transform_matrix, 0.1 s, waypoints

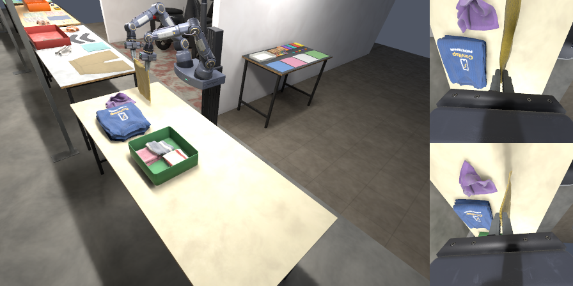R 557 -113 314, 16 34 -93, -98 0 -17, 4. L 558 111 310, 18 0 -98, -98 0 -18, 4. Base. Camera 1264 1683 1045, -52 -56 -64, -77 63 8
right matrix: 0.061 -0.985 0.163 0.557 -0.939 -0.002 0.343 -0.113 -0.338 -0.174 -0.925 0.314; gripper: 0.004
left matrix: -0.003 -0.984 0.176 0.558 -1.000 0.003 -0.001 0.111 0.001 -0.176 -0.984 0.310; gripper: 0.004
base: 0.000 0.000 0.000

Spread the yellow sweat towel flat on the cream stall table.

right matrix: 0.058 -0.986 0.155 0.579 -0.940 -0.001 0.342 -0.118 -0.337 -0.165 -0.927 0.284; gripper: 0.006
left matrix: 0.001 -0.986 0.168 0.580 -1.000 -0.001 0.001 0.106 -0.001 -0.168 -0.986 0.280; gripper: 0.000
base: 0.000 -0.001 0.000
